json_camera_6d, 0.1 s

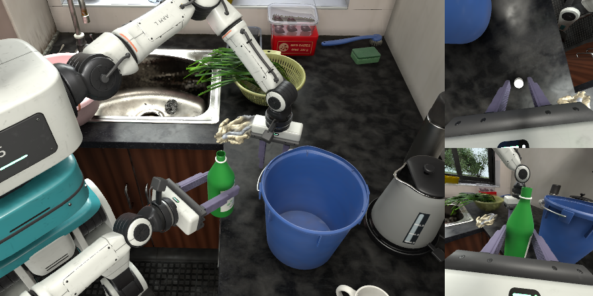R 2 83 947, 70 -31 64, 69 53 -50, 64. L 144 50 1143, 0 68 73, -96 -21 19, 48. Camera 889, 0 -68 -73
{"right": {"position": [0.002, 0.083, 0.947], "rotation": [0.185, -0.792, -0.582, 0.690, 0.526, -0.497], "gripper": 0.064}, "left": {"position": [0.144, 0.050, 1.143], "rotation": [-0.283, 0.700, -0.656, -0.959, -0.206, 0.193], "gripper": 0.048}}

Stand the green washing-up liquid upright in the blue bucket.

{"right": {"position": [0.002, 0.083, 0.946], "rotation": [0.182, -0.792, -0.583, 0.689, 0.526, -0.498], "gripper": 0.056}, "left": {"position": [0.144, 0.052, 1.145], "rotation": [-0.282, 0.700, -0.656, -0.959, -0.205, 0.194], "gripper": 0.048}}
